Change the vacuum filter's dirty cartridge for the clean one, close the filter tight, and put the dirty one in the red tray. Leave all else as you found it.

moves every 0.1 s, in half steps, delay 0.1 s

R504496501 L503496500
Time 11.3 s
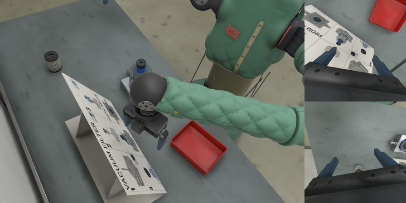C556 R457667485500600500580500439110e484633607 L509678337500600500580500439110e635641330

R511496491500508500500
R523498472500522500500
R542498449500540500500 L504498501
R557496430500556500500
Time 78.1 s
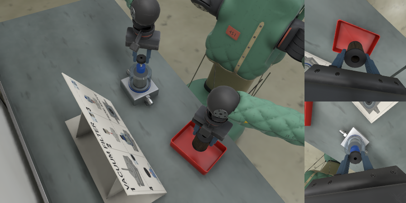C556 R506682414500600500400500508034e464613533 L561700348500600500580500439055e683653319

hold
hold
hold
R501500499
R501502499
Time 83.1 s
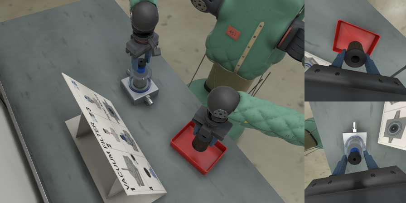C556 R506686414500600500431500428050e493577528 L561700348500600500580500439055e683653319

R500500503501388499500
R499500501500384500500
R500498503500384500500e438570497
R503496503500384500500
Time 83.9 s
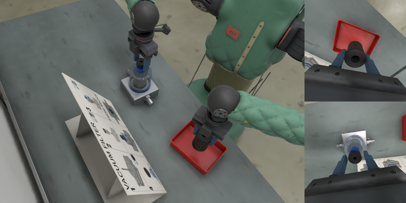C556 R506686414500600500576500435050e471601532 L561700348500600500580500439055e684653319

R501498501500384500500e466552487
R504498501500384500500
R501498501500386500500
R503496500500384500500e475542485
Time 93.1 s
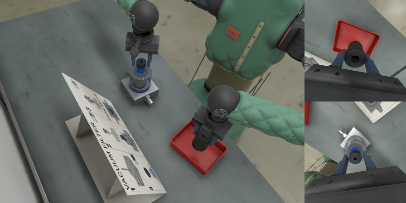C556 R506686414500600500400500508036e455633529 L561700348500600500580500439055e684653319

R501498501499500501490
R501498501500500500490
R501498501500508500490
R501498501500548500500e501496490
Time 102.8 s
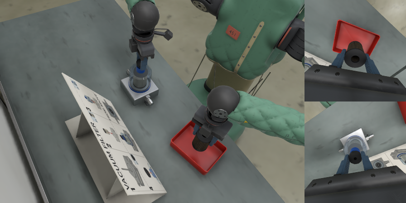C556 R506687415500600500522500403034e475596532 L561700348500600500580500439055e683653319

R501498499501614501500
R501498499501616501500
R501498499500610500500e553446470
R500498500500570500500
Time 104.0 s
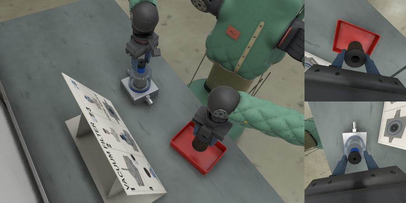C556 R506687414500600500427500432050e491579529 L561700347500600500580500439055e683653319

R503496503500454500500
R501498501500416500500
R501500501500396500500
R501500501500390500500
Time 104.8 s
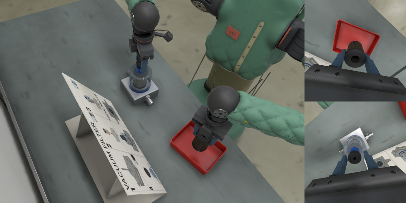C556 R506687414500600500536500407050e475596532 L561700348500600500580500439055e684653319

R503498503500390500500e461554489
R501498501500392500500
R501498501501390499500
R501498501500390500500e473546485
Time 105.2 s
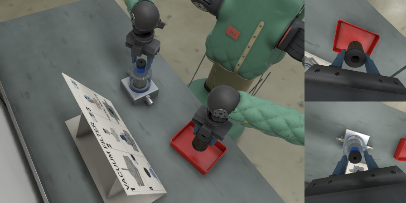C556 R506687414500600500596500471050e467607532 L561700348500600500580500439055e684653319

R503498500500392500500
R503498500500390500500
R503496500500390500500e478536485
R503496503500392500500
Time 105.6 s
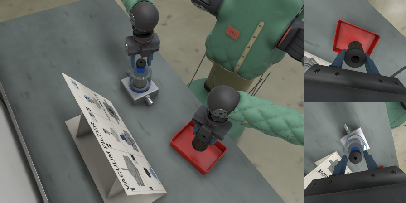C556 R506687414500600500588500547050e463615532 L561700348500600500580500439055e683653319

R503498503500390500500e480538487
R501498501500390500500
R501498501500390500500e484536485
R503498500500390500500
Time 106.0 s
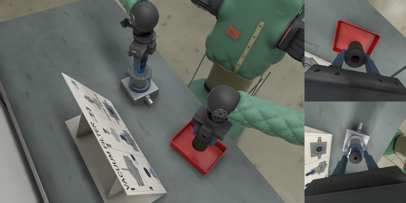C556 R506687414500600500529500596050e459622531 L561700348500600500580500439055e684653319

R503498500499390501500e484534485
R503496500499392501500
R501498501500390500500e485532486
R501498501500396500500
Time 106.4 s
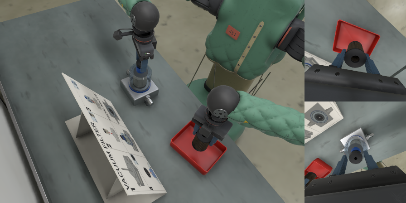C556 R506687414500600500461500592050e457626531 L561700348500600500580500439055e684653319

R501498501500436500500
R504496501500474500500
hold
R503498500500500500460
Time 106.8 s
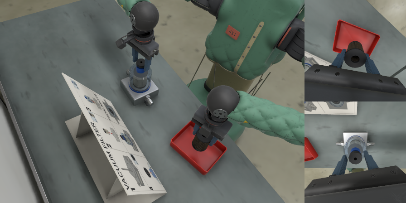C556 R506687414500600500429500570050e456629530 L561700348500600500580500439055e684653319

R501498501500502500460
R501496501500502500460
R501496501500500500464
R503496500500506500500
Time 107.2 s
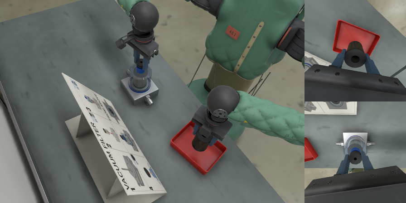C556 R506687414500600500429500570034e456629530 L561700348500600500580500439055e684653319

R503496500500544500500e501498490
R503496500500584500500
R503496500500604500500e507482493
R503496500500610500500
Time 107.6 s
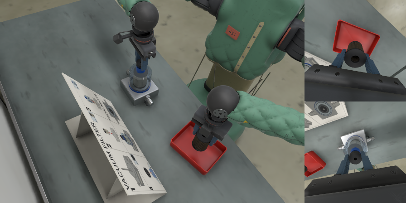C556 R506687414500600500470500596034e457626531 L561700348500600500580500439055e683653319

R503496500500610500500e510476493
R504496498500610500500
R504496498500610500500e511474491
R504496498500610500500
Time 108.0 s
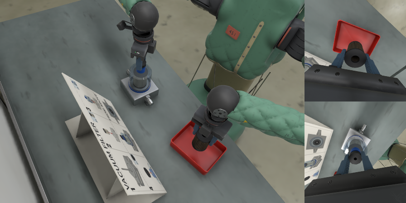C556 R506687415500600500539500592034e459622531 L561700348500600500580500439055e683653319

R504496498500610500500e512474490
R504496498500608500500
R503496497500610500500e517470488
R503496497500608500500
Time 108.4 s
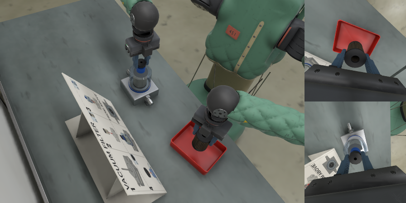C556 R506687415500600500593500538034e462615532 L561700348500600500580500439055e684653319

R503496497500608500500e519466488
R503496497500612500500
R503496497500610500500e522464485
R503496497500608500500
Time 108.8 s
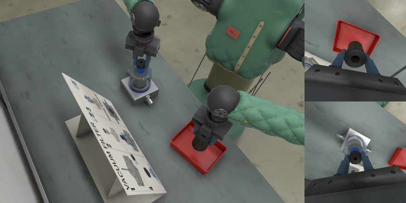C556 R506687415500600500588500452034e468606532 L561700348500600500580500439055e683653319

R501496499500610500500
R501496499500606500500e528460485
R500496497500594500500
R500496497500580500500e507490484
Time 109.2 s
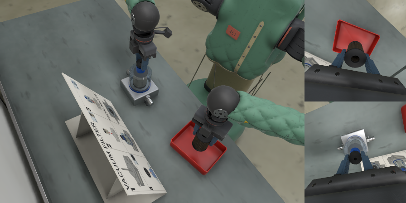C556 R506687415500600500539500408034e473599532 L561700348500600500580500439055e683653319

R501496499500574500500e495506485 L501496501
R501496499500568500500
R501496499500546500500
hold
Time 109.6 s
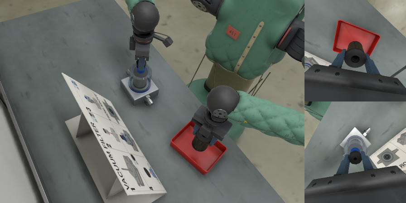C556 R506687414500600500494500400034e474597532 L561700348500600500580500439055e683653319

hold
hold
R501496499500506500524
hold
hold
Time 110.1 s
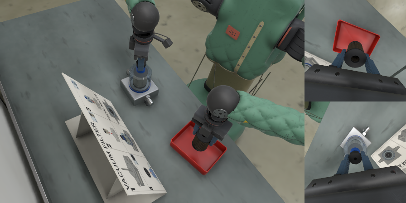C556 R506687414500600500491500400034e475596532 L561700348500600500580500439055e683653319

hold
R503488503500502500540 L501506501
R502468504500500500540 L501520501
R496446510500500500530e500500511 L501538501
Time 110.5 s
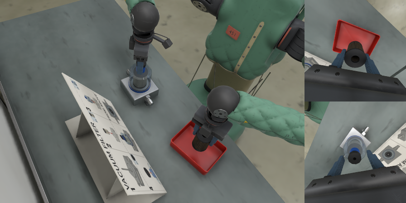C556 R506687414500600500488500401080e476595532 L561701348500600500580500439055e683653319

R485428522 L503552503
R470432544 L503552503
R456448562 L501540501
R450464574 L501526501
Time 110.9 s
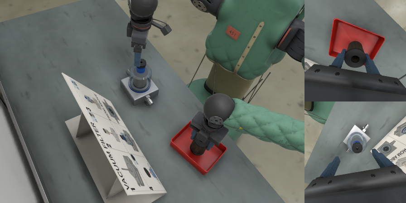C556 R503674419500600500488500401098e477595541 L561710348500600500580500439055e683658318

R450472571e484542570 L501512501
R461480557 L500502500
R472484539
R485490522 L503500500500500500526
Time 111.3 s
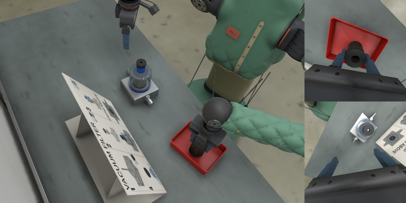C556 R493668433501600500488500401110e474603557 L561714348500600500580500439055e684661318

L503500500
L503500500
hold
hold
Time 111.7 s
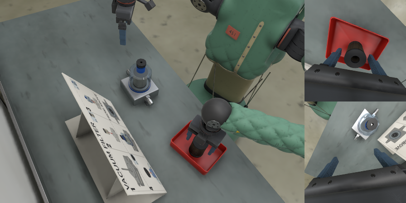C556 R491668435500600500488500401110e474605561 L561715348500600500580500439081e683661318

R503496503
hold
hold
hold
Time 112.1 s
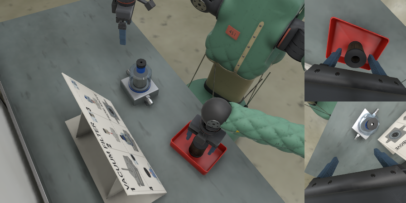C556 R491668435500600500488501401110e474605561 L561715348500600500580500439081e683661318

hold
L503480500500500500530
L503458500e496484502
L501432501e497472503
L503416503e495462506
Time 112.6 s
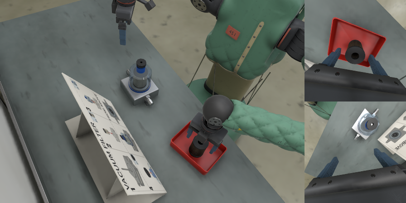C556 R491668435500600500488501401110e474605561 L561709348500600500580500439095e683659318

L501404501
L503404500
L503412500
L503420500
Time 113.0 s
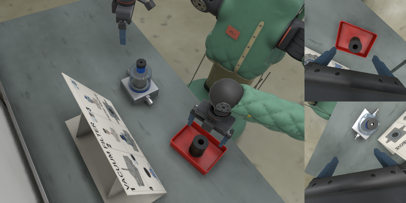C556 R491668436500600500488500401110e474605561 L561691348500600500580500439110e683650320

L503440500e490478505
L501462501e492484503
L501480501
hold
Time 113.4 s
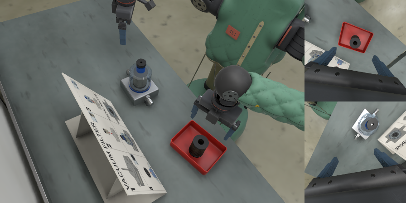C556 R491668435500600500488500401110e474604561 L561679348500600500579500439110e682644321

hold
hold
hold
hold
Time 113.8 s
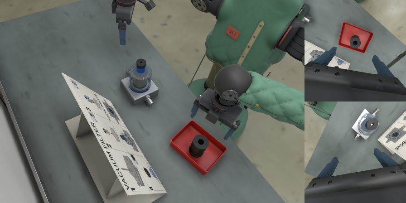C556 R491668435500600500488501401110e474604561 L561680348501600500580499439110e682644321

hold
hold
hold
hold
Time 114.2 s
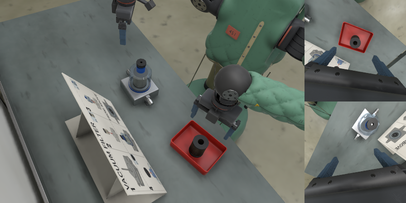C556 R491668435500600500488500401110e474604561 L561679348501600500580499439110e682644321

done
